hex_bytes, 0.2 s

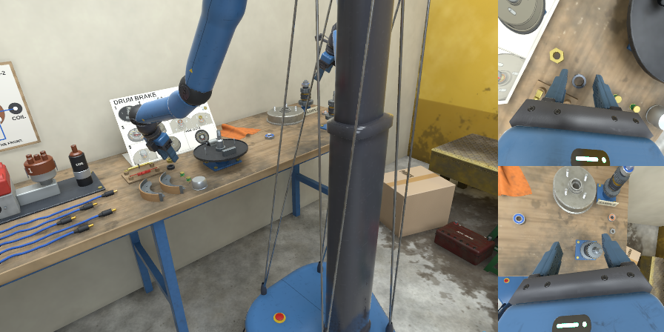R 308 294 1529, -21 82 54, 65 -29 70, 75. L -362 519 1235, 25 91 34, 81 0 -59, 49. Base. Camera 569, -3 43 90, 100 8 0

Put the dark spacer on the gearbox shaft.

80080080080080080033A7948028F18228047F17B4800800800
